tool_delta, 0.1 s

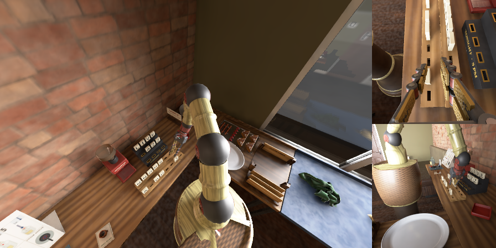R -99 916 480, -40 79 -46, -76 -1 65, 29. Base. Camera 1043, 0 76 65, 100 0 0

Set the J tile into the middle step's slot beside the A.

R483481504501499500500 B500500500
